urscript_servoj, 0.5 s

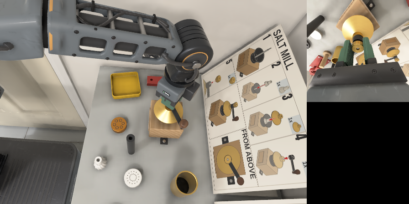R joints -15 64 43 0 72 -132, 669 159 929, 0 0 -100, 55 84 0, 25. Torso joints 518. Camera 596 -111 1380, 5 49 -87, 100 5 8
servoj([-0.2548, 1.1231, 0.7578, 0.0029, 1.2612, -2.3065])
rq_move(188)
set_torso([0.518])

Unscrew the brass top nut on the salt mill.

servoj([-0.2575, 1.1220, 0.7524, -0.0058, 1.2678, -2.2994])
rq_move(146)
